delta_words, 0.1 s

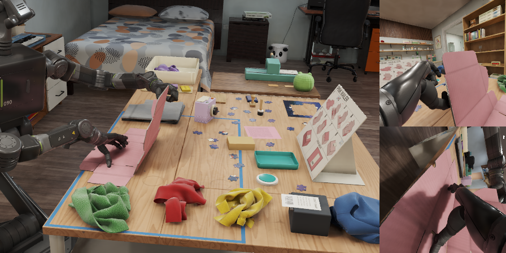R -253 784 1619, 60 80 -6, 15 -5 99, 96, tips 12 -37 105, 21 129 107, 4 130 108, -13 131 105, -31 125 84. L -73 598 1754, 9 58 -81, -68 63 37, 27, tips 15 -18 106, 16 -76 108, 6 -43 74, -10 -41 66, -21 -39 60. Base. Camera 1523, 2 37 93, 100 -4 0

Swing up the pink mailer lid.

R left 2 down 19 near 1 ccw 1 tipleft 1t512512508i512491506m500500500r500499500l500500500 L right 2 down 2 near 1 tipaway 0 open 1t502501500i500500500m500500500l500500500 B500500500
